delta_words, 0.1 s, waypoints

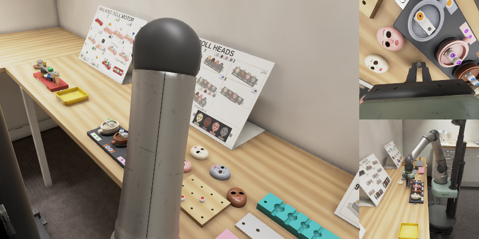R -25 533 726, 0 100 7, -100 0 -3, 12. Base. Camera 558, 3 52 86, 100 -5 0

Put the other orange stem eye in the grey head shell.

R right 2 up 1 near 1 tipaway 2 cw 25 tipright 1 close 12 B500500500
